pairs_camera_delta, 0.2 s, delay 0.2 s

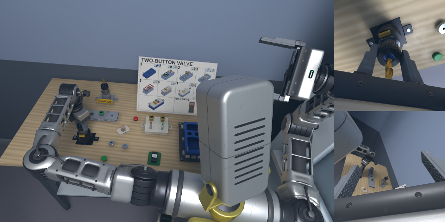R 217 -108 482, -95 -25 16, 24 -97 -8, 110. L -391 68 927, -8 68 73, 83 45 -34, 41. Base. Camera 856, 8 -68 -73

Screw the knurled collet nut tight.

R: position x=+0 y=+0 z=+0 | L: position x=-1 y=+0 z=+0 rotation rx=-3.7 ry=+31.1 rz=+33.3 grip=-40 | base forward=+0 left=+0 turn_left=+0.0
